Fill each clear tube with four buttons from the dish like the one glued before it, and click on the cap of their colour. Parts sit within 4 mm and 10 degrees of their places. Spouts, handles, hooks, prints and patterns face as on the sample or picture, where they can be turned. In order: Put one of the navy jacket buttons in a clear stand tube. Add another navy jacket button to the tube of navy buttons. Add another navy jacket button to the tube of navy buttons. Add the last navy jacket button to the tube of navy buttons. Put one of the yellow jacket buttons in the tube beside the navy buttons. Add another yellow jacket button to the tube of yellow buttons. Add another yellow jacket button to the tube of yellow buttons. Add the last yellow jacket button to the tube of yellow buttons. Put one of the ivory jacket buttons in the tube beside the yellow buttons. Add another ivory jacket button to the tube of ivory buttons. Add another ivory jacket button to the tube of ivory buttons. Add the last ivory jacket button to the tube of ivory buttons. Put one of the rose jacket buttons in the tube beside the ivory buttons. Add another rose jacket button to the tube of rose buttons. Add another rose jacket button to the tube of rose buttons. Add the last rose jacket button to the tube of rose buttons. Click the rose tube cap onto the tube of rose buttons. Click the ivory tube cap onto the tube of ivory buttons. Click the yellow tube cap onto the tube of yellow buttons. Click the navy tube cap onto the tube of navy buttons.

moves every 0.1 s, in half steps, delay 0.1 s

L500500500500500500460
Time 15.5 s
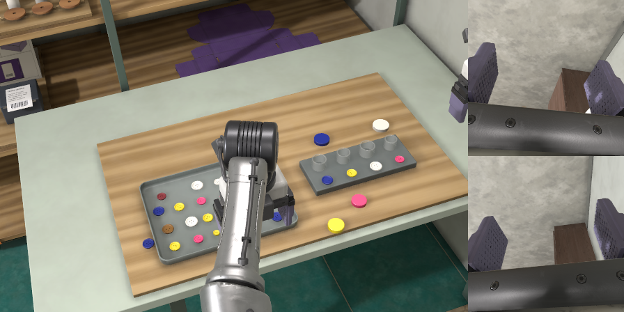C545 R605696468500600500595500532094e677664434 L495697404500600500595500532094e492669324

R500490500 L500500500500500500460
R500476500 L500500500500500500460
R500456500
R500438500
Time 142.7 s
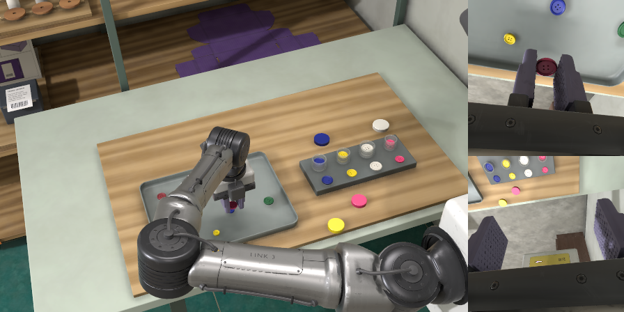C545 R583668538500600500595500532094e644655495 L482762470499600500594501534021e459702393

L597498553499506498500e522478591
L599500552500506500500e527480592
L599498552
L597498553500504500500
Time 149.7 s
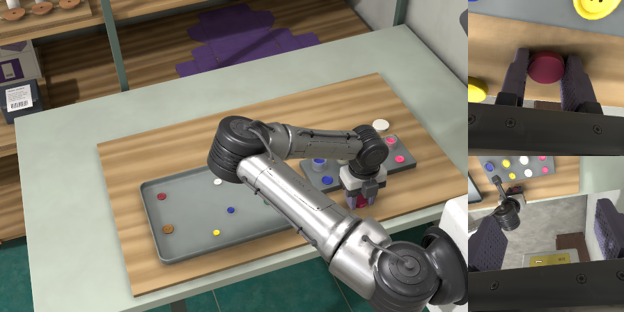C545 R583668538500600500595500532094e644655495 L557778483500600500596500529035e488700452

hold
L500482500
L502462503500498500500
L512440521500496500500e511460502
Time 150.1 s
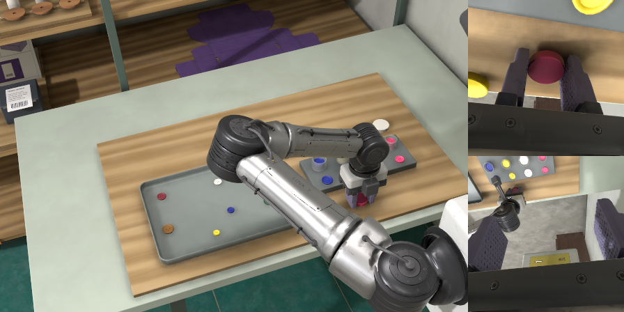C545 R583668538500600500595500532094e644655495 L557775483500600500596500529035e488699452

L524432539500494500500
L539442563500494500500
L550462580500494500500
L557480590500496500500
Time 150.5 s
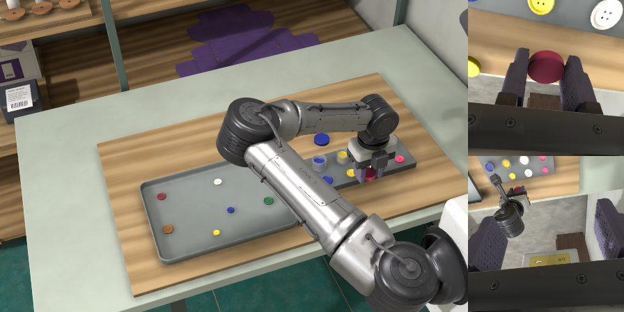C545 R583668538500600500595500532094e644655495 L563763493500600500594500533035e493692455

L558492591500496500500
L554500589501494502500e578510549
L551502584503494501500e576512543
L544508570502496499500e563518533
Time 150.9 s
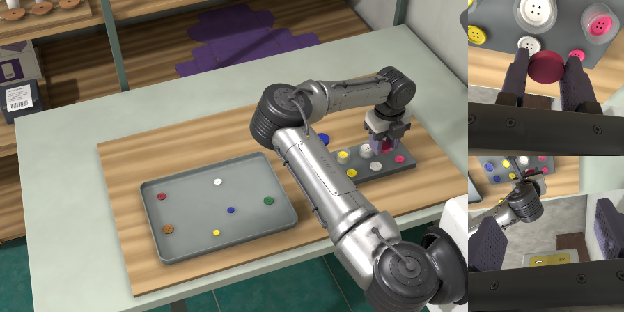C545 R583668538500600500595500532094e644655495 L575761513500600499593501537035e509693466

L531512551e550518525
L519514533501498502500
L509516518
L503514508
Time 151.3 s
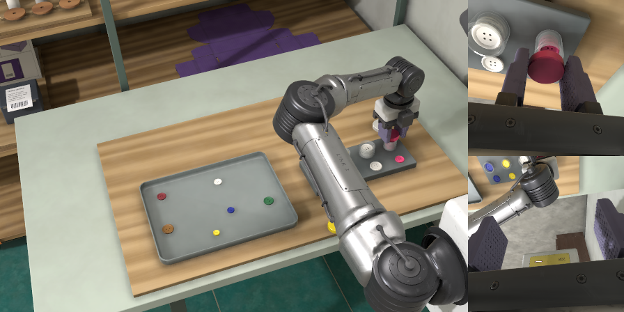C545 R583668538500600500595500532094e644655495 L581763522500600500592500538035e520697472

L498510501
hold
L500502500
hold
hold
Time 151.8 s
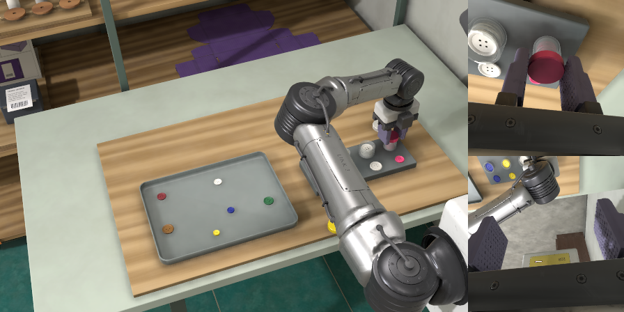C545 R583668538500600500595500532094e644655495 L582765523500600500592500538035e521698473

L500502500
L500504500
L500506500
L500508500
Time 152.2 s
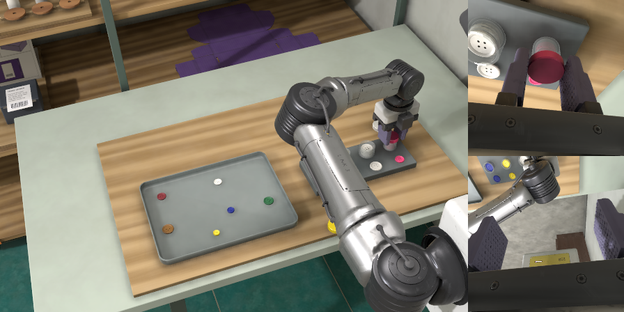C545 R583668538500600500595500532094e644655495 L582766523499600500592500538035e522698473

hold
hold
hold
L500504500
L500508500
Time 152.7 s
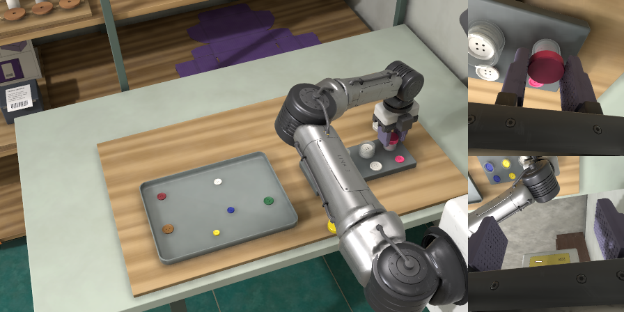C545 R583668538500600500595500532094e644655495 L582767523499600500592501538035e522699473

L500512500
L500516500
L500520500
L500522500
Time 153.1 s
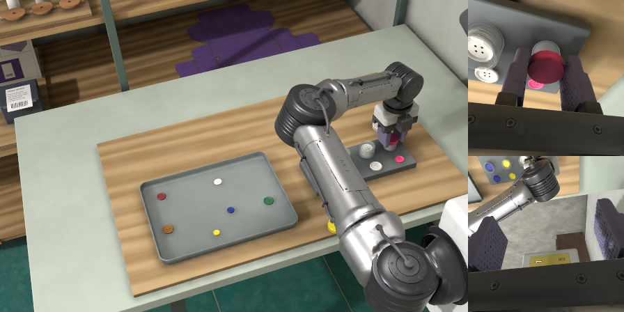C545 R583668538500600500595500532094e644655495 L582767523500600500592500538035e522700473

L500524500500500500500
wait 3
L500514500
L500504500
L500500500
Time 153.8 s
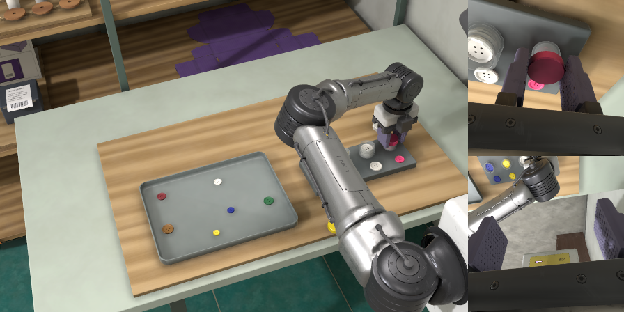C545 R583668538500600500595500532094e644655495 L582768523500600500592500538035e521700473

L500496500
hold
hold
L500500500
hold
hold
hold
L500500500500500500510
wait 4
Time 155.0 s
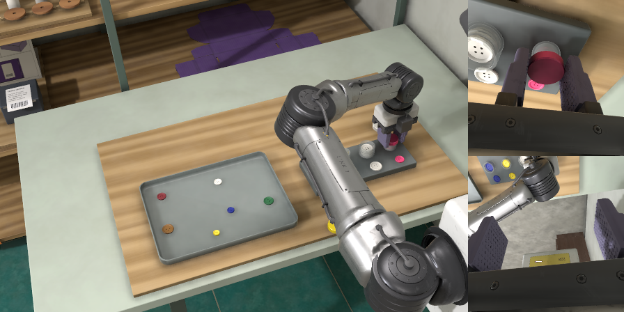C545 R583668538500600500595500532094e644655495 L582768523500600500592500538035e521700473

hold
hold
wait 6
L498502501
hold
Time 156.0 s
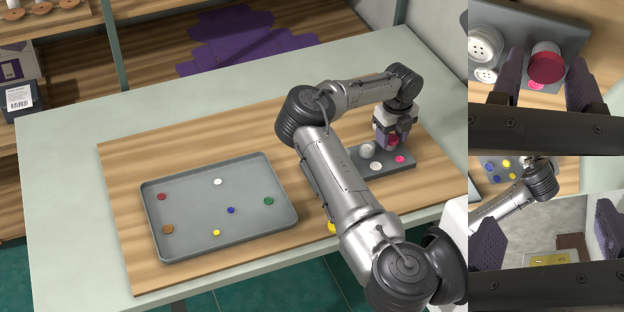C545 R583668538500600500595500532094e644655495 L582768523500600500592500538045e521700473

L500500500
hold
L500498500500500500507
L500484500
L501466502
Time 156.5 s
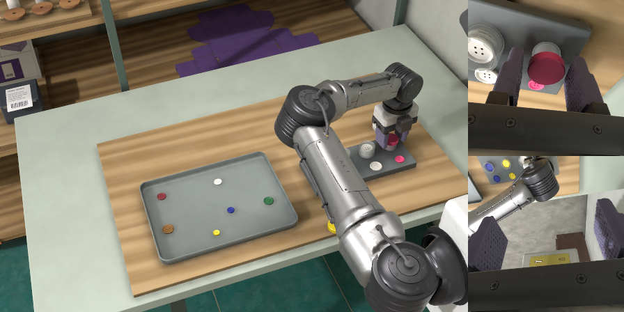C545 R583668538500600500595500532094e644655495 L582767523500600500592500538046e521700473

L499468532
L497486572
L499504592
L500516594
